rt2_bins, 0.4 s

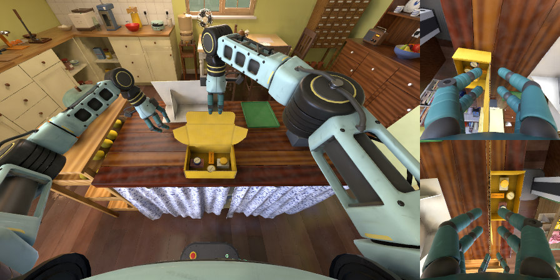R 584 -18 1205, -3 0 -100, -100 0 3, 25, tips 19 -21 131, 19 21 131, -19 21 131, -19 -21 131. L 569 203 1123, 2 -41 -91, 99 13 -4, 25, tips 19 21 131, 19 -21 131, -19 -21 131, -19 21 131. Base. Head 0 50. Camera 133 2 1546, 64 0 -77, 0 -100 0

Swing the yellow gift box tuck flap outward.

0 128 128 128 128 128 128 197 128 128 128 128 128 128 128 128 128 128 128 128 128 128 128 128 128 128 197 128 128 128 128 128 128 128 128 128 128 128 128 128 128 128 128 128
